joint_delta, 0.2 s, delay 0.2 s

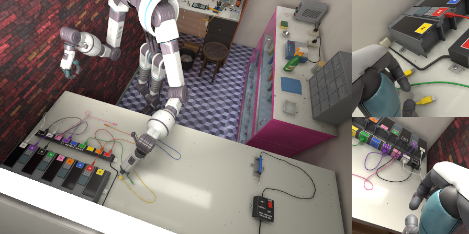R joints 25 5 -17 128 11 -107 5, 548 -53 199, 0 -1 -100, 94 34 0, 2, tips 24 42 133, 27 75 135, 9 54 93. L joints 17 35 20 84 42 -70 -11, 630 638 30, 3 -9 -100, -99 -14 -2, 7, tips 24 -39 133, 26 -78 136, 9 -54 93. Torso joints 568. Base. Camera 647 985 1102, -37 -34 -86, -73 68 5

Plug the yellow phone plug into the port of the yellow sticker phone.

R500500500499500500500499t500499500i500499499m499500500 L477479504502513546470500t501500500i500499500m500501500 B500500500
